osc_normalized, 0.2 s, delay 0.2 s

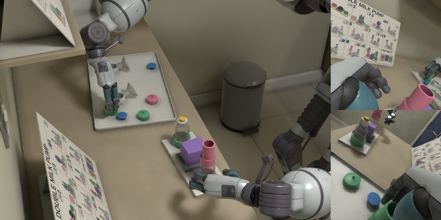R 830 -320 56, 0 2 -100, 26 97 2, 54, tips 21 21 154, 33 95 155, 9 95 155. L 747 226 113, -32 -78 -53, -93 37 0, 63, tips 21 -16 153, 34 -99 155, 9 -100 154. Base. Camera 1371 1058 1213, -38 -67 -64, -87 50 -1

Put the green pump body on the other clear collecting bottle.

[0.000, 0.000, 0.000, 0.000, 0.000, 0.000, 0.35, 0.000, 0.045, 0.000, 0.000, -0.046, 0.000, 0.000, -0.040, 0.000, 0.000, 0.000, 0.000, 0.000, 0.000, 0.000, -0.06, 0.000, 0.000, 0.000, 0.000, 0.000, 0.000, 0.000, 0.000, 0.000, 0.000, 0.000, 0.000]
